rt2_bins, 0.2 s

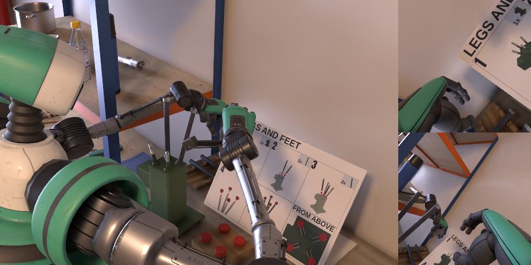R 532 -124 344, 53 47 -70, 58 41 71, 44, tips 15 17 124, 24 76 125, 6 76 125, -10 40 67, -21 39 60. L 761 80 179, 30 8 -95, -90 37 -25, 28, tips 15 -26 124, 24 -68 125, 6 -69 125, -10 -41 66, -22 -39 60. Base. Camera -284 -741 897, 66 58 -48, 66 -75 1

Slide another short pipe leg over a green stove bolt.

0 128 128 128 128 128 128 137 128 128 128 128 128 128 128 128 128 128 128 128 128 128 128 130 136 92 113 132 145 181 128 128 128 128 128 128 128 128 128 128 128 128 128 128 128 128 128 128
